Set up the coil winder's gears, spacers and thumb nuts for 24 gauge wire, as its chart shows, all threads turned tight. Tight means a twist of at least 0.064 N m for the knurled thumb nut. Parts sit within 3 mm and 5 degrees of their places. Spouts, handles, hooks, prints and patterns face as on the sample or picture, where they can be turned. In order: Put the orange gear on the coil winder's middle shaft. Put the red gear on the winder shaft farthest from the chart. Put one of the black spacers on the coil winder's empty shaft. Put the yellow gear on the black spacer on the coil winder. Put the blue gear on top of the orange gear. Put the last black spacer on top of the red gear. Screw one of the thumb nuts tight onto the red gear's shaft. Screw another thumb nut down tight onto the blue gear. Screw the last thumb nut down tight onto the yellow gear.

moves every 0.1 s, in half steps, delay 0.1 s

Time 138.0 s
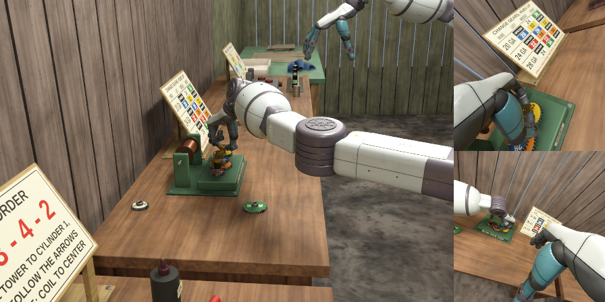C520 R585564646500600501406499534119t521486652i530630654m506630655e717549647 L492641634499600500573500431010t527464633i527423635m509444578e551596508

L497498497t499489495i501511495
Lt499497499i500503499
L497496497t500501500i501500500
L497494497i500499500
L497488497t500501499
L499478498i500500499
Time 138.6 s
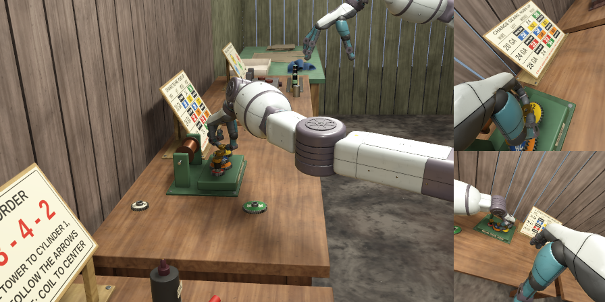C520 R585564646500600501406499534119t521486652i530630654m506630655e717549647 L492640633499600499573500431013t528466634i527421635m509444578e551595508

L501460497500496500500t499503499i500497499
L506446498500490500500t498507501i499491500m500501505
L520434498500482500500t498510500i498488500m500500507e506454504
L537432496500476500500t498507501m500500507e505448496
